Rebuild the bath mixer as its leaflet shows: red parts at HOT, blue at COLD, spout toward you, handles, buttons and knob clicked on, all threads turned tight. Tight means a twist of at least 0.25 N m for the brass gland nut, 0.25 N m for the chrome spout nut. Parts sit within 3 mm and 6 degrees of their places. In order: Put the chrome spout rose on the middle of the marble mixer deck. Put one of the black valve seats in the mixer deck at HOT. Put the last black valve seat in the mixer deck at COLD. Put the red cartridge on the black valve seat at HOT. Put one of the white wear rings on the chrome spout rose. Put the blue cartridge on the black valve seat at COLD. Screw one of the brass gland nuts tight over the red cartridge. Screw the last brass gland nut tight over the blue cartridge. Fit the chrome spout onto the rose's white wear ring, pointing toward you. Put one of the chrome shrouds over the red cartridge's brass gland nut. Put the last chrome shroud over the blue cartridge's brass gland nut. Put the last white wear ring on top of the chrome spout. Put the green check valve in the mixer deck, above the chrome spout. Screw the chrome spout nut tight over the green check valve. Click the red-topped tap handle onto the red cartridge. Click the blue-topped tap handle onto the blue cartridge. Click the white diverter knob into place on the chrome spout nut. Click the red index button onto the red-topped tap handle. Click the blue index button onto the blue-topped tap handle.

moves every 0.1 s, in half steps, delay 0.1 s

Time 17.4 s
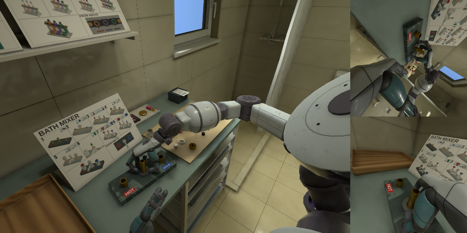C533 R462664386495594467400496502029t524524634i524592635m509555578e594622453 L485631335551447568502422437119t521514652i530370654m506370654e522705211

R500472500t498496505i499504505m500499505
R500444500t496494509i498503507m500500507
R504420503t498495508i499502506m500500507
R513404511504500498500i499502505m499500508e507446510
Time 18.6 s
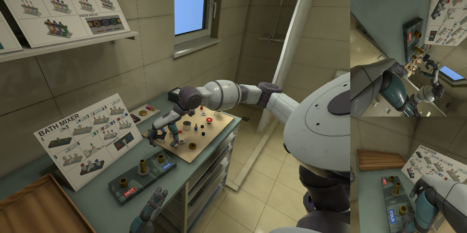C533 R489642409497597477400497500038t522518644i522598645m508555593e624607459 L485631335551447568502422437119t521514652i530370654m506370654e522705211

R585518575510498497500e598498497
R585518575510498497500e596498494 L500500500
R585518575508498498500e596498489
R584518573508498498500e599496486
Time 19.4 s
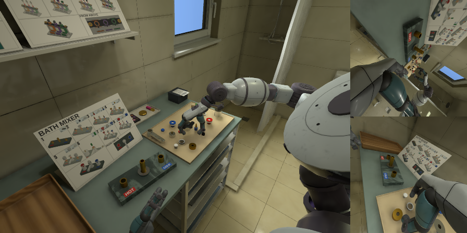C533 R524649439498600491400498497038t522518644i522598645m508555593e663607453 L485631335551447568502422437119t521514652i530370654m506370654e522705211

R584518573508500498500e581488470
R581518570508500498500e573484470
R573516565508498498500
R563514555508498498500
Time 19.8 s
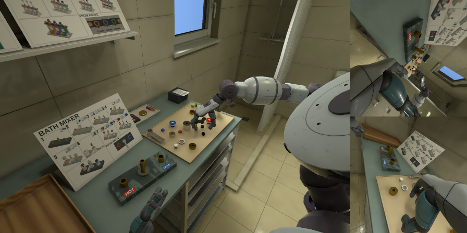C533 R541653454499600497400499496038t522518644i522598645m508555593e679604447 L485631335551447568502422437119t521514652i530370654m506370654e522705211

R550512543506500499500
R534508529
R519504519502500499500
hold
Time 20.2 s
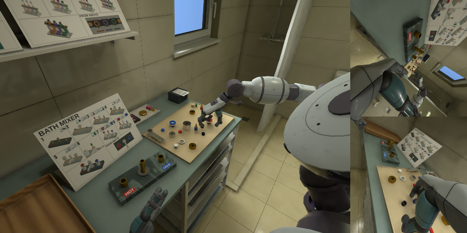C533 R549655461499600499400499496038t522518644i522598645m508555593e685604443 L485631335551447568502422437119t521514652i530370654m506370654e522705211

hold
R500500500
hold
hold
R493510499t501504494i501497494
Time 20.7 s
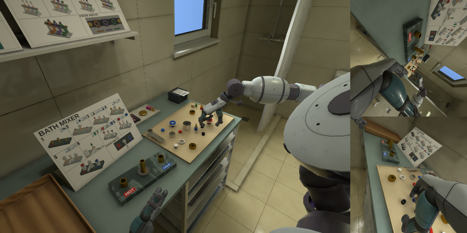C533 R549655461500600500400500496038t522518644i522598645m508555593e686604443 L485631335551447568502422437119t521514652i530370654m506370654e522705211

R483524498t502507490i502494490
R469546496t502510490i502491491
R462562498t501510495i502490496
R466564496t500498501i500501500
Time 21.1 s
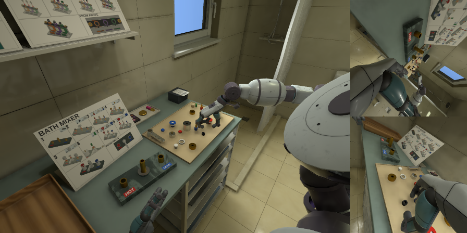C533 R543665461500600499400500496022t524529634i525587635m508555593e681606446 L485631335551447568502422437119t521514652i530370654m506370654e522705211

R478556498t500499499i500500499m500500497
R490538498t500496499i500497499m500500501
R497526499t500502498m500500501
R500512500t500504500
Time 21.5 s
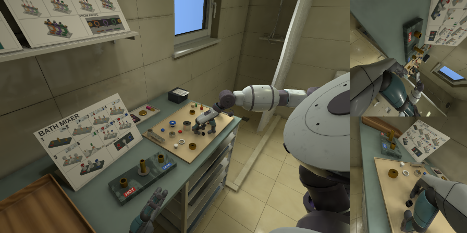C533 R541672460500600499400500496024t524526633i525586635m508554593e678609447 L485631335551447568502422437119t521514652i530370654m506370654e522705211

Rt500505500
Rt500504500i500499501
Rt500503500
Rt500499499i500499500
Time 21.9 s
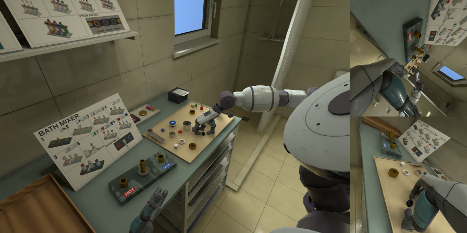C533 R541672460500600500400500496018t524531633i525584635m508555593e678609447 L485631335551447568502422437119t521514652i530370654m506370654e522705211

R502504499t500500499i500498500m500500497
Rm500499496
R502498499t500501500i500498500
R502494499m500500496
Ri500498500
Rt500501500m500501497
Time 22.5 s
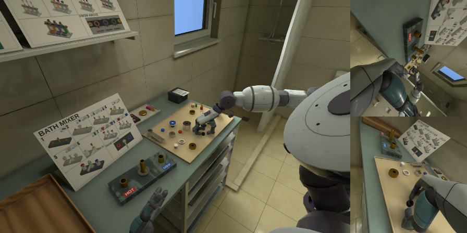C533 R541671460500600500400500496016t524532632i526582635m508554588e678609447 L485631335551447568502422437119t521514652i530370654m506370654e522705211

Rt500500501i500500501m500500506
Rt500504501i500497501
Rt500504501i500496501
Rt500505500i501495500
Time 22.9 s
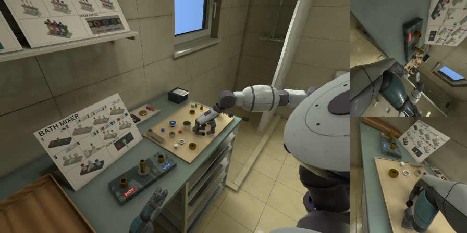C533 R541671460500600500400500496012t524534634i526580636m508554593e678609447 L485631335551447568502422437119t521514652i530370654m506370654e522705211

Rt500504500i501494500
Ri501494500
Rt500502500i501495500
Rt500498499i500499499
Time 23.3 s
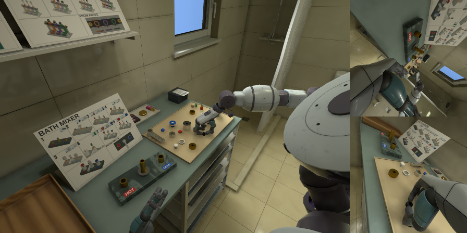C533 R541671460500600500400500496006t524538634i527574636m508554593e678609447 L485631335551447568502422437119t521514652i530370654m506370654e522705211

Rt500500499i500498499m500500498
Rm500500496
R501494502t500503499
R500484500i500498499m500500496
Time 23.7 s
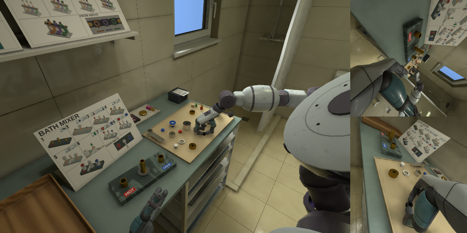C533 R541671460500600500400500496007t524537633i527573635m508554590e678609447 L485631335551447568502422437119t521514652i530370654m506370654e522705211

R497466499t500503499i500497499m500500496e496486502
R494446494
R478438480
R455446458500498500500
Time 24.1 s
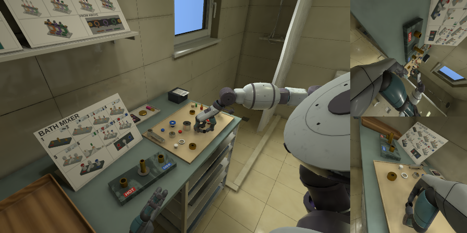C533 R540663460500600500400500496006t524537633i527572635m508554586e677607448 L485631335551447568502422437119t521514652i530370654m506370654e522705211

R433460438
R420470427
R415478421502498499500e414500530
R414480419
